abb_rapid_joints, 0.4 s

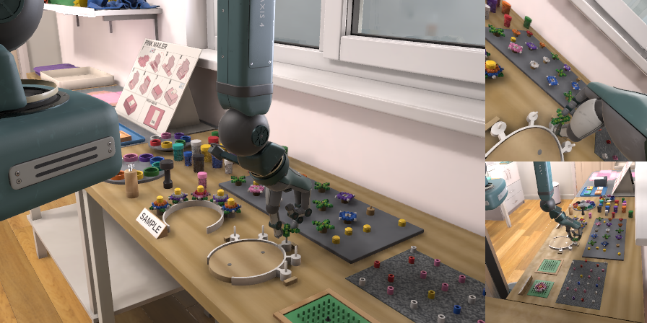R joints 14 56 126 -39 5, 495 -91 796, 2 5 -100, 95 -31 0, 11, tips 15 28 125, 15 66 125, 6 43 75. Torso joints 717. Camera -199 -489 1207, 77 55 -34, 58 -82 -1
MoveAbsJ [14.1,56.2,125.7,-39.1,5.1], vmax, fine, tool0;
g_MoveTo 11.4;
Set_thumb [14.8,28.2,124.7];
Set_index [15.2,65.8,125.5];
Set_middle [6.3,43.4,74.5];
Set_torso [717.1];

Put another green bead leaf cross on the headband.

MoveAbsJ [14.1,57.0,125.2,-39.5,5.1], vmax, fine, tool0;
g_MoveTo 11.0;
Set_thumb [14.6,28.3,124.6];
Set_index [15.2,65.2,125.4];
Set_middle [6.3,43.5,74.7];
